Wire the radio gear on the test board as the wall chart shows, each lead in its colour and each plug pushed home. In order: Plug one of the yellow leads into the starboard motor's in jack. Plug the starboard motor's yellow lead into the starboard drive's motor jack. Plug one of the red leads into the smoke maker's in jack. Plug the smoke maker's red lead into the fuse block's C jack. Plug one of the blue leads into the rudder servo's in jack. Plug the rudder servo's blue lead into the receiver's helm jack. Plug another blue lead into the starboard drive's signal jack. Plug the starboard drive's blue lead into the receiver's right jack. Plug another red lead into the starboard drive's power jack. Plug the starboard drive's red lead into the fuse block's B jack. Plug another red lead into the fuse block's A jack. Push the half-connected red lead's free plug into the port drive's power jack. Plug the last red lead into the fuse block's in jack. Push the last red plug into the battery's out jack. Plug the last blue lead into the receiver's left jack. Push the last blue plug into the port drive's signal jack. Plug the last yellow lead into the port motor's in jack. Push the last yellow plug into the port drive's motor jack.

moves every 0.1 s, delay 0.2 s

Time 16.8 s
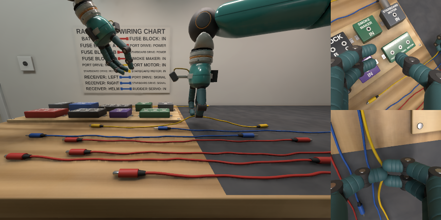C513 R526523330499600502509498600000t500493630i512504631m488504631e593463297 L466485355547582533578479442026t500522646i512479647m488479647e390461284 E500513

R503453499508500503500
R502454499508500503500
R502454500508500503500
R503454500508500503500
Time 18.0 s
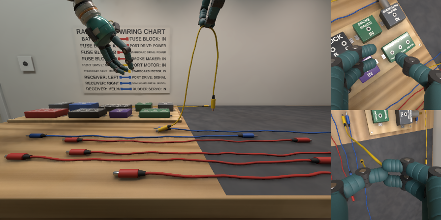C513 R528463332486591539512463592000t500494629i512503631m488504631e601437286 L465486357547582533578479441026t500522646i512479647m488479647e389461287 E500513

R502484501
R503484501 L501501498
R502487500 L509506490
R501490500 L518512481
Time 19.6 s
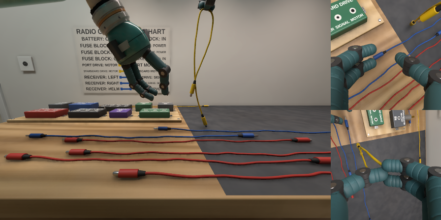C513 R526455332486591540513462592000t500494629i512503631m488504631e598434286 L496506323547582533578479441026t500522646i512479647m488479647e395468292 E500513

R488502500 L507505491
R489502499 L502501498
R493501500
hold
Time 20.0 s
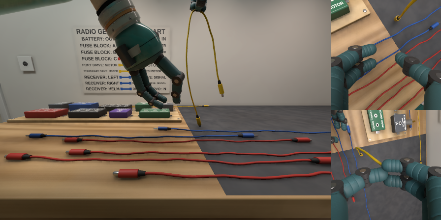C513 R521456331486591540513462592000t500494629i512503631m488504631e594432287 L501509317547582533578479441026t500522646i512479647m488479647e400470295 E500513

hold
hold
hold
hold
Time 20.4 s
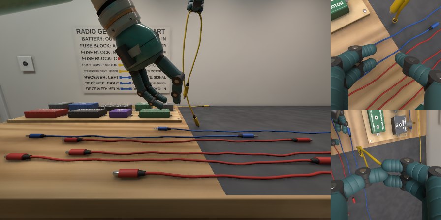C513 R520456331486591540513462592000t500494629i512503631m488504631e593432288 L501509317547582533578479441026t500522646i512479647m488479647e400470295 E500513

hold
hold
hold
hold
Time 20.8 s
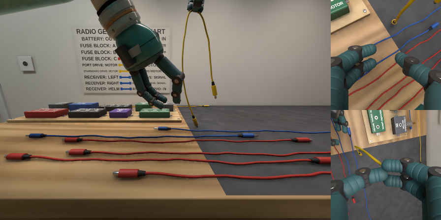C513 R520456331486591540513462592000t500494629i512503631m488504631e593432288 L501509317547582533578479441026t500522646i512479647m488479647e400470295 E500513

hold
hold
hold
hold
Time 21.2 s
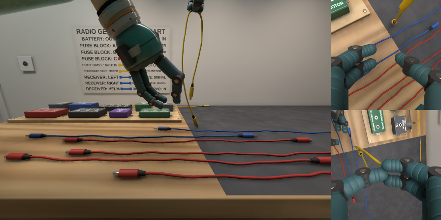C513 R520456331486591540513462592000t500494629i512503631m488504631e593432288 L501509317547582533578479441026t500522646i512479647m488479647e400470295 E500513

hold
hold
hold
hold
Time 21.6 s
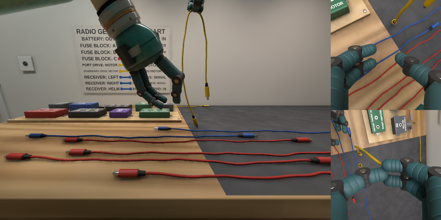C513 R520456331486591540513462592000t500494629i512503631m488504631e593432288 L501509317547582533578479441026t500522646i512479647m488479647e400470295 E500513

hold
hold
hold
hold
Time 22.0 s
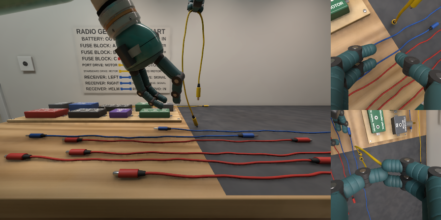C513 R520456331486591540513462592000t500494629i512503631m488504631e593432288 L501509317547582533578479441026t500522646i512479647m488479647e400470295 E500513

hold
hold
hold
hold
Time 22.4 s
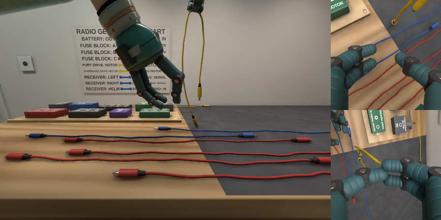C513 R520456331486591540513462592000t500494629i512503631m488504631e593432288 L501509317547582533578479441026t500522646i512479647m488479647e400470295 E500513

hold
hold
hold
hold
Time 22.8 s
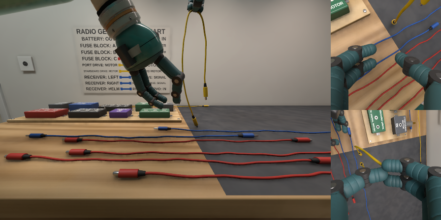C513 R520456331486591540513462592000t500494629i512503631m488504631e593432288 L501509317547582533578479441026t500522646i512479647m488479647e400470295 E500513

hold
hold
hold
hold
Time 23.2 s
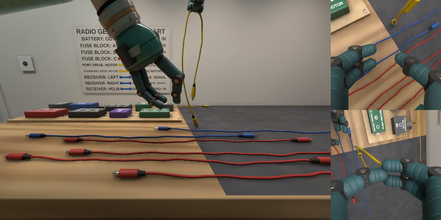C513 R520456331486591540513462592000t500494629i512503631m488504631e593432288 L501509317547582533578479441026t500522646i512479647m488479647e400470295 E500513

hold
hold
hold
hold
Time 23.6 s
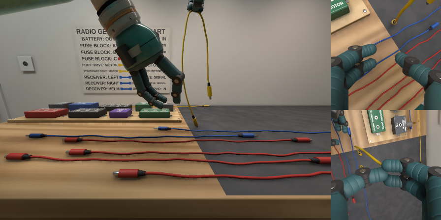C513 R520456331486591540513462592000t500494629i512503631m488504631e593432288 L501509317547582533578479441026t500522646i512479647m488479647e400470295 E500513

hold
R500499500 L511506500500498498500
R500498500 L521513501501496495500
R500498500 L525515501501495494500
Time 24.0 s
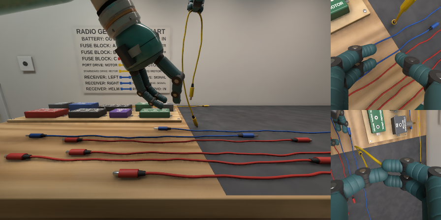C513 R520456331486591540513462592000t500494629i512503631m488504631e593432288 L502509317547582533578479442026t500522646i512479647m488479647e400470295 E500513

R500498500 L524514502501495494500
L521512504502496495500
R500499500 L517511505502497496500
L513508509501498498500
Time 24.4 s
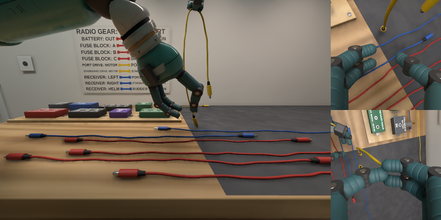C513 R520455331486591540513462592000t500494629i512503631m488504631e593432288 L512516318551577538580473447026t500522646i512479647m488479647e408477299 E500513

L509507512
L507505514
L505505513
L503503508
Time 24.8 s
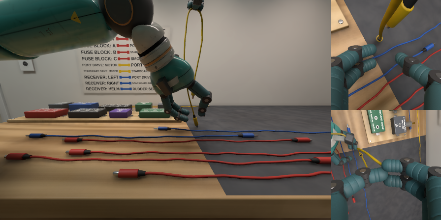C513 R520455331486591540513462592000t500494629i512503631m488504631e593432288 L518519322552575540581472448026t500522646i512479647m488479647e413482300 E500513

hold
hold
hold
hold
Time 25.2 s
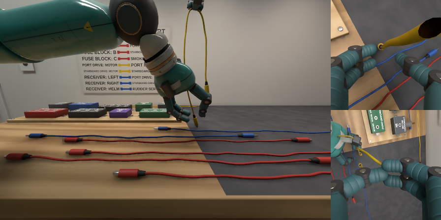C513 R520455331486591540513462592000t500494629i512503631m488504631e593432288 L519521325552575540581472448026t500522646i512479647m488479647e414483301 E500513

hold
hold
hold
hold
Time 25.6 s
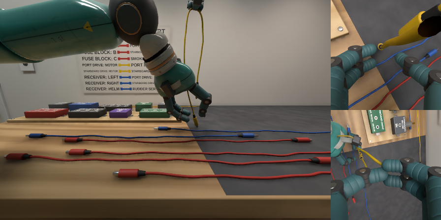C513 R520455331486591540513462592000t500494629i512503631m488504631e593432288 L519521325552575540581471448026t500522646i512479647m488479647e414483301 E500513

hold
hold
hold
hold
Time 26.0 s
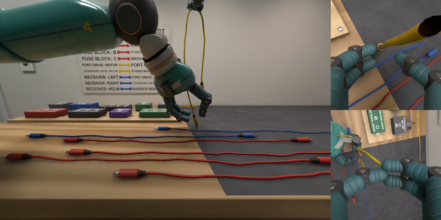C513 R520455331486591540513462592000t500494629i512503631m488504631e593432288 L519521325552575540581471448026t500522646i512479647m488479647e414483301 E500513

hold
hold
hold
hold
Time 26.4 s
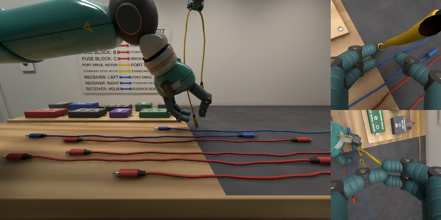C513 R520455331486591540513462592000t500494629i512503631m488504631e593432288 L519521325552575540581471448026t500522646i512479647m488479647e414483301 E500513

L501502503
L502505507499499499500
L503507507
L503507505
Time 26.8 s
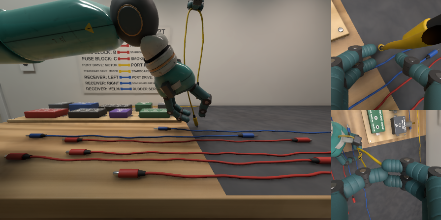C513 R520455331486591540513462592000t500494629i512503631m488504631e593432288 L519521326552575540581471449026t500522646i512479647m488479647e414483301 E500513

L503508503
L503507502
L502504501
hold
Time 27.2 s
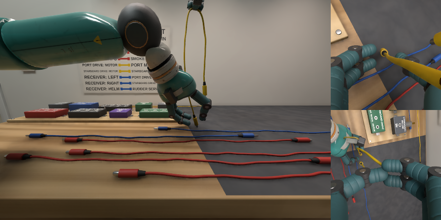C513 R520455331486591540513462592000t500494629i512503631m488504631e593432288 L520525328552575540581470449026t500522646i512479647m488479647e416485301 E500513

hold
Lt500496500i500504500m500504500
Lt500495500i500505500m500505500
Lt500495500i500505500m500505500
